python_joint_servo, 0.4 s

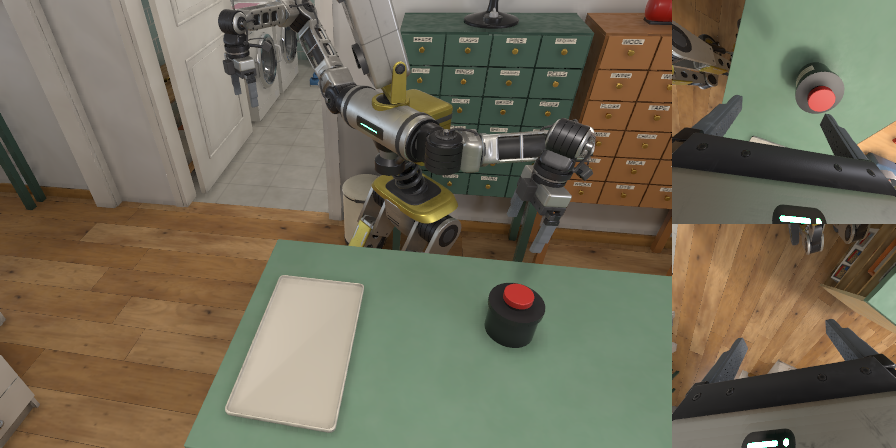R joints 5 132 17 107 -44 95 -156, 319 -339 307, 0 0 -100, 0 100 0, 110. L joints 88 147 -57 121 117 -110 -47, 74 490 216, 14 -8 -99, 49 87 0, 110. Torso joints 378. Base. Camera 785 892 816, -41 -67 -62, -83 55 -4
right.servo_j([0.082, 2.297, 0.297, 1.862, -0.764, 1.665, -2.728])
right.gripper.move(0.110)
left.servo_j([1.539, 2.562, -0.995, 2.118, 2.041, -1.913, -0.815])
left.gripper.move(0.110)
torso.move(0.378)
base.move(0.000, 0.000, 0.000)

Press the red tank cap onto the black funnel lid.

finish()
